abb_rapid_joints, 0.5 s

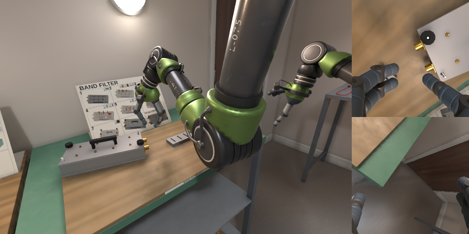R joints 5 -24 139 16 -108 25, 394 -221 146, 67 -7 -74, 62 -48 62, 126, tips 0 -75 146, 12 74 147, -12 74 147. L joints 1 6 112 -30 -90 -136, 525 285 141, 1 1 -100, 61 79 1, 33, tips 0 26 145, 12 -25 147, -12 -25 147. Torso joints 743. Base. Camera -70 411 404, 86 -34 -38, -39 -92 -6
T_ROB_R: MoveAbsJ [5.1,-24.4,138.6,16.1,-108.1,25.1], vmax, fine, tool0;
T_ROB_R: g_MoveTo 126.1;
T_ROB_R: Set_thumb [0.0,-74.8,145.6];
T_ROB_R: Set_index [11.5,73.7,146.7];
T_ROB_R: Set_middle [-11.5,73.7,146.7];
T_ROB_L: MoveAbsJ [0.9,6.4,111.7,-30.4,-90.0,-136.3], vmax, fine, tool0;
T_ROB_L: g_MoveTo 33.3;
T_ROB_L: Set_thumb [0.0,25.9,145.2];
T_ROB_L: Set_index [11.5,-24.5,146.7];
T_ROB_L: Set_middle [-11.5,-24.5,146.7];
Set_torso [743.1];
Set_base [0.0,0.0,0.0];

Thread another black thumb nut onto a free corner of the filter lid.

T_ROB_R: Set_index [11.5,73.6,146.8];
T_ROB_R: Set_middle [-11.5,73.6,146.8];
T_ROB_L: MoveAbsJ [-20.7,3.9,114.6,-38.9,-101.5,-120.8], vmax, fine, tool0;
T_ROB_L: g_MoveTo 32.8;
T_ROB_L: Set_thumb [0.0,25.7,146.0];
T_ROB_L: Set_index [11.5,-24.5,146.8];
T_ROB_L: Set_middle [-11.5,-24.5,147.0];
Set_base [-0.1,0.0,0.0];
